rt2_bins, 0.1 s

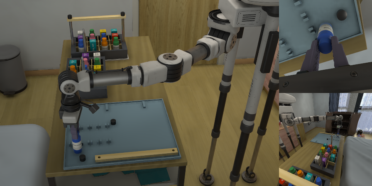R 864 317 97, 0 0 -100, 15 99 0, 23. Base. Camera 747 1297 959, -10 -81 -58, -99 12 0

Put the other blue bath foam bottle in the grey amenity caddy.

0 128 128 132 128 128 128 209 128 128 128
